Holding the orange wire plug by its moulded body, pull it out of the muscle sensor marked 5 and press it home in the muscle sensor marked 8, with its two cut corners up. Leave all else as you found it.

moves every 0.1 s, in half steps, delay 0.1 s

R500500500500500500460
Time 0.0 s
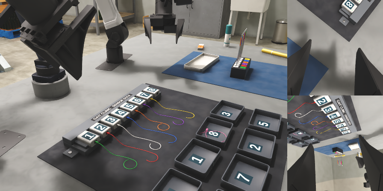C528 R465543353543581540434498575075 L513554432498580441400503507075

R511500505502508506460
R529502514501518516460
R552504523504532527468
R570506532504546534500
R578516536501554540500
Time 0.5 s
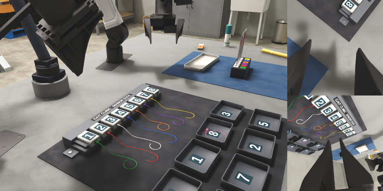C528 R470545356536586536447487584016 L513554432498580441400503507075

R575522538498556543500
R575530538497558541500
R573538539493558539500
R569548540489558537500
R563558539485558535500
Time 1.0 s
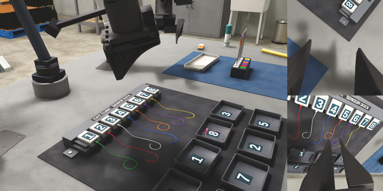C528 R489552365519596521499479598016 L513554432498580441400503507075

R548562530483558531500
R531560524480558528500
R517552518480550524500
R507544514482540517500
R501538509487524509500
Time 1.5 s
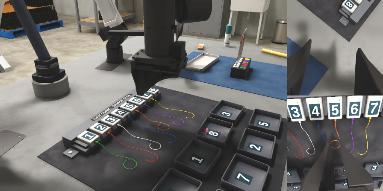C528 R498565372507599513554485583016 L513554432498580441400503507075

R498534504493512505500
R496530501
R494526502
R496520501
hold
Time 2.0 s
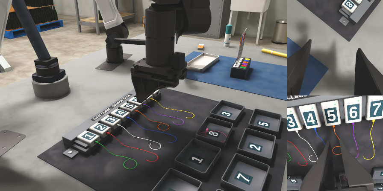C528 R498569373500600500553500584016 L513554432498580441400503507075

hold
hold
R497516502
R495520503498504501500
R495526503498506501500
R495528503498506501500
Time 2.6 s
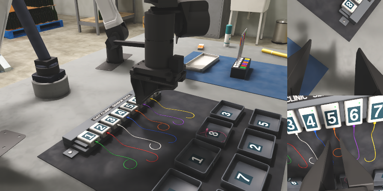C528 R497571373499600500555500584016 L513554432498580441400503507075

R495528503498506501500
R495528503
R495526503497504499500
R495524503
R497522502
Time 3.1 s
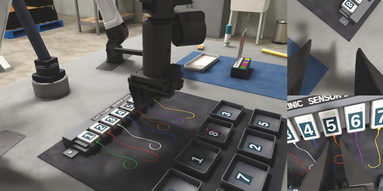C528 R496576374500600500558500582016 L513554432498580441400503507075

R498520501
R498518501
R496518501
hold
hold
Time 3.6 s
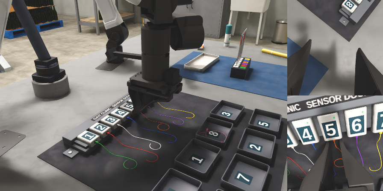C528 R496578374500600499557501582016 L513554432498580441400503507075

hold
hold
hold
R499512498
R501510497497500499500
R501510497
hold
R499512498
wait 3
R499508498497500499496
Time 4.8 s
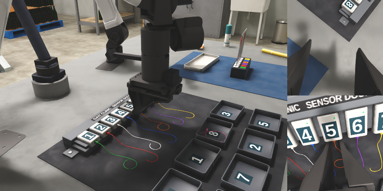C528 R496578374500600500558500582016 L513554432498580441400503507075

R499508498498500501500
R499506498498500501496
R500506500498500501497
R499506498498500501497
hold
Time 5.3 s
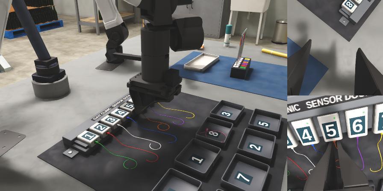C528 R496578374500600500558500582004 L513554432498580441400503507075

R500506500498500501497
hold
hold
R501506494498500501505
R503506491
R515506487496502498500
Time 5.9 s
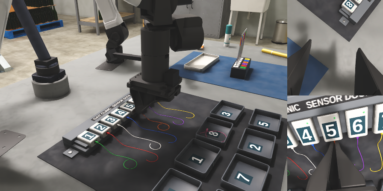C528 R496578374500600500558500582003 L513554432498580441400503507075

R531504481494504492500
R545502474493504486500
R554502470493504483500
R552504474
R533504487499502496500
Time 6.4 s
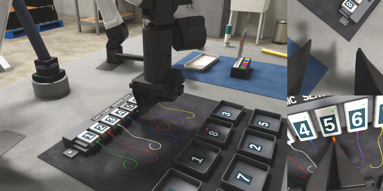C528 R500578371504600498559499581003 L513554432498580441400503507075

R513500508501498504500
R504494524502496511500
R508492536504496512500
R517492549504496509500
R529496556
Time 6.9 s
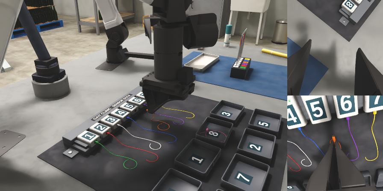C528 R504577373502600499559500581003 L513554432498580441400503507075

R536498560
R540502562
R538506562
R527510554
R518512544
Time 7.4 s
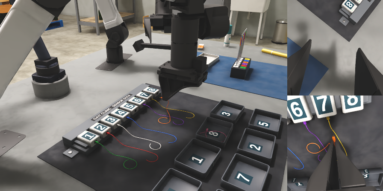C528 R513575386501600500558499582003 L513554432498580441400503507075

R507514534
R503512529503500501500
R493504522
R487496514503502501500
R485496510503502501500
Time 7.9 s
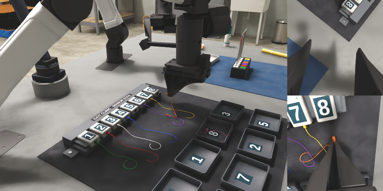C528 R516576394502600501557498582003 L513554432498580441400503507075

R487494509
hold
hold
hold
R500480510504500492500
R496480512
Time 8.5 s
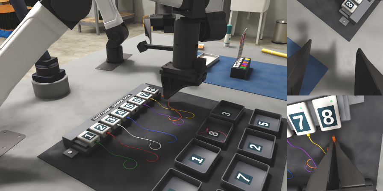C528 R514578394500600500558501581003 L513554432498580441400503507075

R494482512
R494486512
R492488513504500495500
R494486512
R497486509
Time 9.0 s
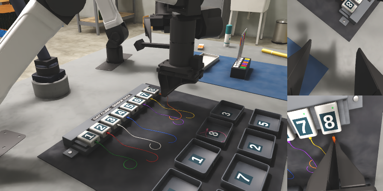C528 R512577395502600501558499582003 L513554432498580441400503507075

R500486507
hold
hold
R497490507503502498500
R493492507504500499500
R494492509506500501500
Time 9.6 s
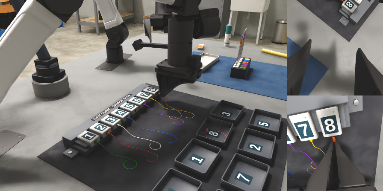C528 R512578395501600501558499582003 L513554432498580441400503507075

R491490508
R482490512506500505500
R474490515506500508500
R476490514
R477490516
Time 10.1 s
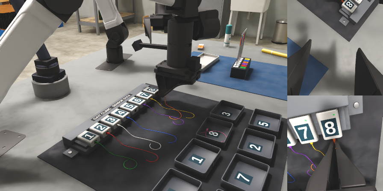C528 R511578396500600502558499582003 L513554432498580441400503507075

R477490516505498507500
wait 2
R486486512504500502500
R495482506504500499500
R498480504503500498500
R498480504502500496500
R492478506502500499500
R482478510503500501500
R478478518506498501500
R474482525507496503500
R472484526506496505500
hold
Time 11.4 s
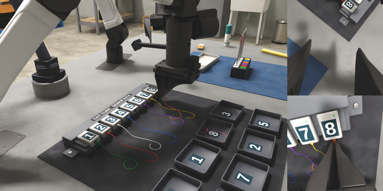C528 R510578396500600501558499582003 L513554432498580441400503507075

hold
R467480530506496505500
R456478535508494509500
R443480541509492513500
R431480548511490519500
R421482552511490524500
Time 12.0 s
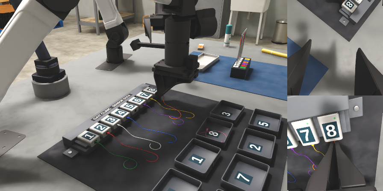C528 R509577397501600501557499582003 L513554432498580441400503507075

R414482555512490528500
R411482554
R416484551511490526500
R442488535509494520500
R469492522505498511500
R490492510503500505500
R504492502502502499500
R504492499
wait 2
R502492503502502499523
hold
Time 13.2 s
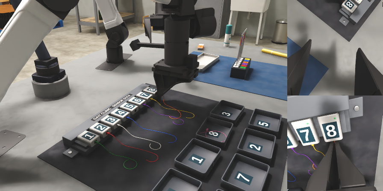C528 R510578396502600500558499582003 L513554432498580441400503507075

hold
hold
R503490501
R503484498500500500500
R504470499504500495500
R507452500511500485500
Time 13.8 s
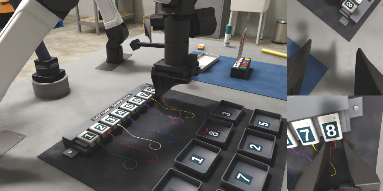C528 R510577396502600500558499582026 L513554432498580441400503507075

R506436498516500474500
R502420496522500468500
R495414493526498463500
R488414489527498462500
R475424485524498464500
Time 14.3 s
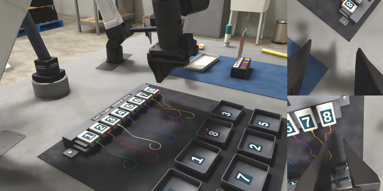C528 R511564395521597512556477580026 L513554432498580441400503507075

R470432484524498464500
R464444483524498464500
R466456482525500466500
R469468483525500466500
R474478487524500464500
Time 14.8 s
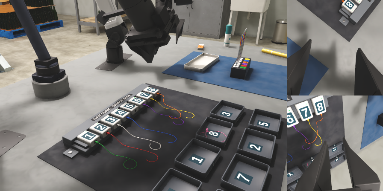C528 R504549392549582530544447572026 L513554432498580441400503507075

R480486492520500472500
R489490495511500485500
hold
hold
R497496499503500498500
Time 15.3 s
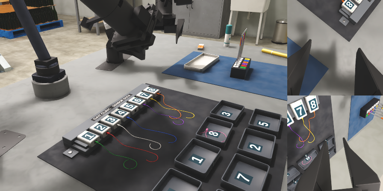C528 R501546390562568539534432566026 L513554432498580441400503507075

hold
hold
hold
hold
hold
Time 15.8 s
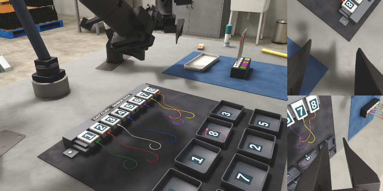C528 R500547390562568539534432566026 L513554432498580441400503507075

hold
hold
hold
hold
hold
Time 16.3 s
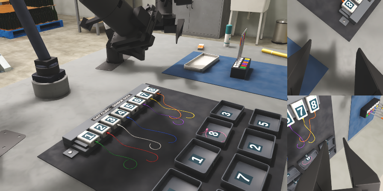C528 R500547390562568539534432566026 L513554432498580441400503507075

done
